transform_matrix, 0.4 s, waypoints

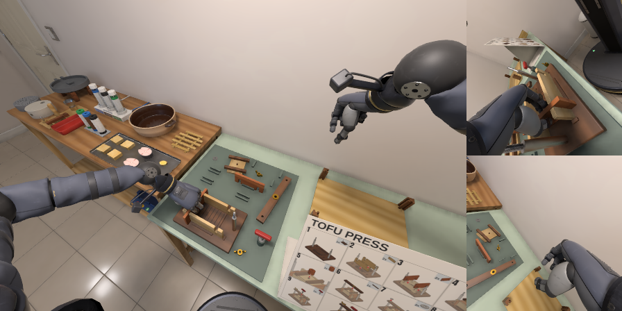R 514 -220 1223, 0 0 -100, 100 0 0, 17, tips 15 24 124, 15 69 125, 6 43 74, -10 40 66, -22 39 60. L 438 186 892, 27 -14 -95, 40 92 -2, 8, tips 15 -33 125, 24 -56 126, 6 -56 126, -10 -43 56, -22 -42 51. Base. Camera 130 8 1515, 69 7 -72, 10 -99 0
right matrix: 0.001 1.000 -0.001 0.514 1.000 -0.001 0.000 -0.220 0.000 -0.001 -1.000 1.223; gripper: 0.017; thumb: 0.015 0.024 0.124; index: 0.015 0.069 0.125; middle: 0.006 0.043 0.074; ring: -0.010 0.040 0.066; little: -0.022 0.039 0.060
left matrix: -0.877 0.398 0.269 0.438 0.373 0.917 -0.141 0.186 -0.303 -0.024 -0.953 0.892; gripper: 0.008; thumb: 0.015 -0.033 0.125; index: 0.024 -0.056 0.126; middle: 0.006 -0.056 0.126; ring: -0.010 -0.043 0.056; little: -0.022 -0.042 0.051
base: 0.000 0.000 0.000

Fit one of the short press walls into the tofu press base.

right matrix: 0.001 1.000 0.000 0.514 1.000 -0.001 0.000 -0.220 0.000 0.000 -1.000 1.223; gripper: 0.016; thumb: 0.015 0.025 0.124; index: 0.016 0.069 0.125; middle: 0.007 0.043 0.075; little: -0.021 0.039 0.060
left matrix: -0.877 0.398 0.269 0.439 0.373 0.917 -0.142 0.186 -0.303 -0.024 -0.953 0.955; gripper: 0.017; thumb: 0.015 -0.026 0.124; index: 0.024 -0.066 0.126; middle: 0.006 -0.065 0.126; ring: -0.010 -0.042 0.058; little: -0.021 -0.041 0.051
